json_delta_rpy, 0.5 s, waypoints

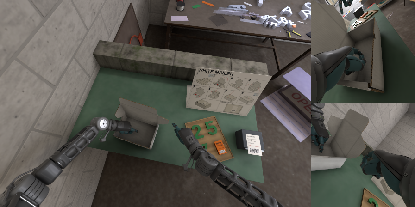R 354 -150 992, 36 10 -93, 89 27 37, 0, tips 33 78 94, 29 110 121, 5 41 64, -10 38 58. L 424 164 870, 0 -1 -100, -8 100 -1, 0, tips 33 -78 95, 28 -110 121, 5 -40 64, -10 -38 59. Base. Head -5 66. Camera 220 -5 1738, 41 -4 -91, -9 -100 0

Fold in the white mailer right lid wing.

{"right": {"position": {"x": 15.9, "y": 45.8, "z": -5.7}, "rotation": {"roll": 0.8, "pitch": -2.7, "yaw": -5.6}, "thumb": {"thumb_x": 0.0, "thumb_y": -0.1, "thumb_z": 0.0}, "index": {"index_x": 0.0, "index_y": -0.1, "index_z": 0.1}, "middle": {"middle_x": 0.0, "middle_y": 0.0, "middle_z": -0.1}, "ring": {"ring_x": 0.0, "ring_y": -0.7, "ring_z": 0.4}}, "left": {"position": {"x": -5.5, "y": 3.4, "z": -13.0}, "rotation": {"roll": 3.4, "pitch": 0.1, "yaw": 0.0}, "thumb": {"thumb_x": -0.2, "thumb_y": -0.6, "thumb_z": -0.5}, "index": {"index_x": -2.4, "index_y": 13.2, "index_z": 3.8}, "middle": {"middle_x": 0.0, "middle_y": 0.0, "middle_z": -0.1}, "ring": {"ring_x": -0.1, "ring_y": 0.0, "ring_z": 0.3}}}
